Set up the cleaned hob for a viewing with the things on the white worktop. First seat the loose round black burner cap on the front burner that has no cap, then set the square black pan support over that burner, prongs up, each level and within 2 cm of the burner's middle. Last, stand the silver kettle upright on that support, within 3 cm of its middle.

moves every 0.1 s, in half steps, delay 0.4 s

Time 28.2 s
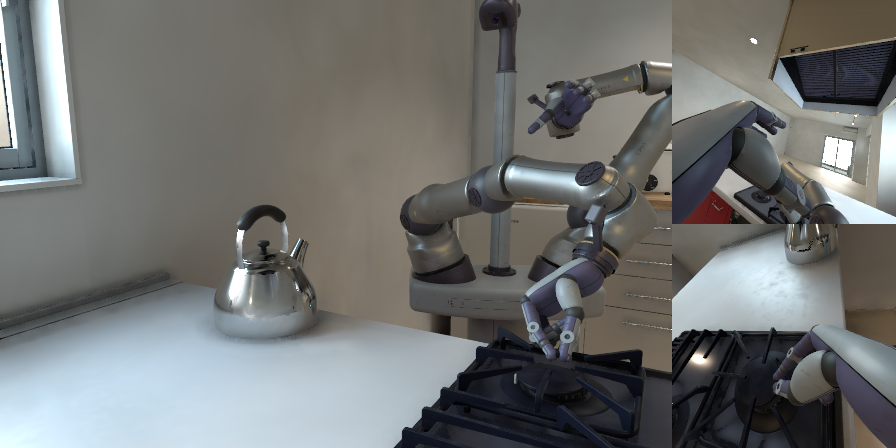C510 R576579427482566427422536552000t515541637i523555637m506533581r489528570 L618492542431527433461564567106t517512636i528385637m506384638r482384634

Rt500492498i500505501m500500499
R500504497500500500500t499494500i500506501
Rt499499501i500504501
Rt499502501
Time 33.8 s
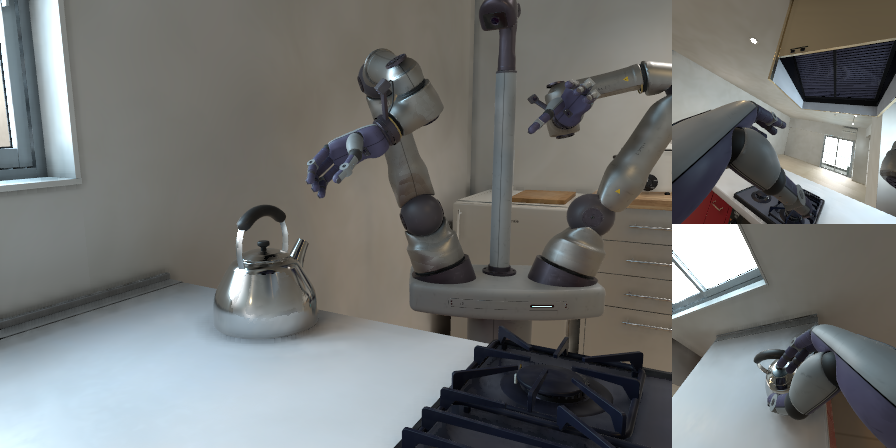C510 R494524503458559431423517561042t516522637i525581638m506581638r485582634 L618492542431527433461564567106t517512636i528385637m505384638r482384634

R469520506
R489508501
hold
hold
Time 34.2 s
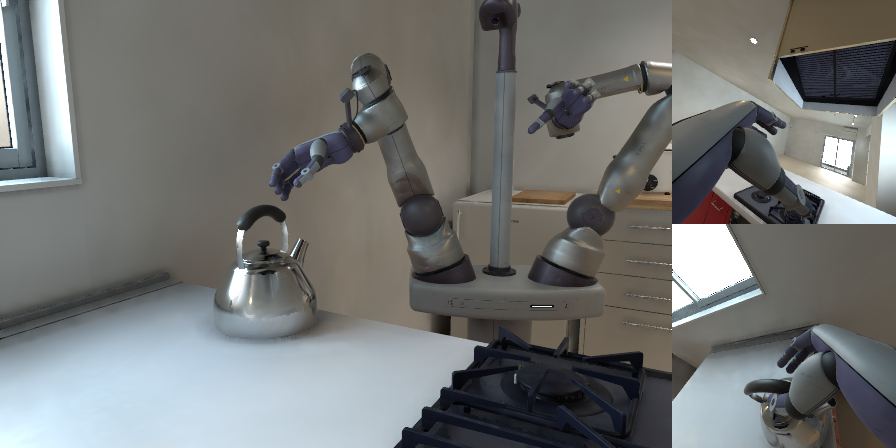C510 R477527510455557432423514563042t516522637i525581638m505581638r485582634 L618492542431527433461564567106t517512636i528385637m505384638r482384634

R492514485
R482528469
R475534461
R474532463
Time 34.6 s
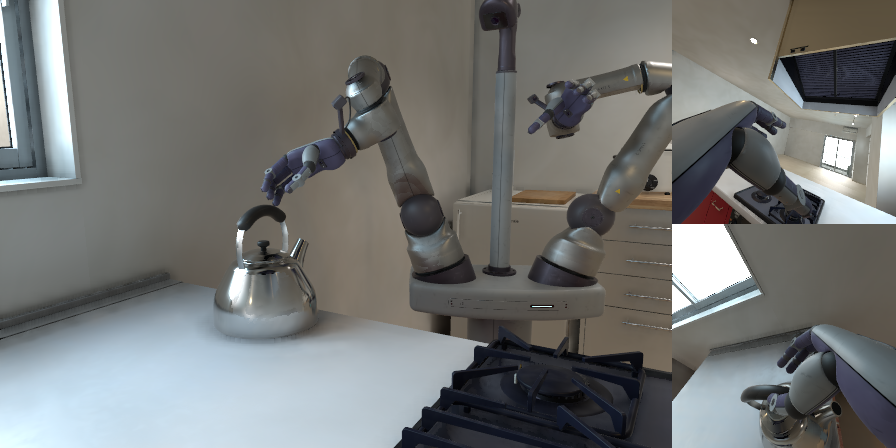C510 R474529511454557432424513563042t516522637i525581638m505581638r485582634 L618492542431527433461564567106t517512636i528385637m505384638r482384634

R477528468
R482522475
R490512484
hold
